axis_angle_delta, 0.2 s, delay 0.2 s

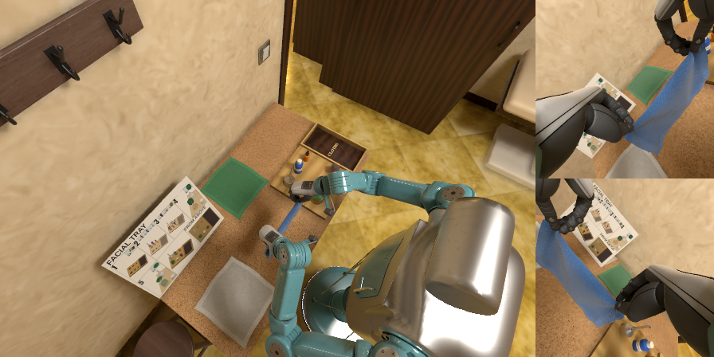R 464 -77 285, 0 0 -100, 98 21 0, 0, tips 17 43 123, 21 57 125, 5 52 123. L 464 114 285, 0 0 -100, -98 22 0, 0, tips 16 -45 122, 21 -56 126, 4 -52 123. Base. Camera 345 328 1223, 25 -39 -89, -83 -56 1

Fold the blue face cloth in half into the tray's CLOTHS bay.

right position: 0.1 0.1 1.7; thumb: 0.4 3.2 -1.9; index: -0.2 -2.6 -1.3; middle: 0.0 -0.9 -0.5
left position: 0.0 0.0 1.7; rotation: 0.46 0.43 0.78 0.7; thumb: 0.4 -3.1 -1.8; index: -0.1 2.6 -1.3; middle: 0.1 0.8 -0.4
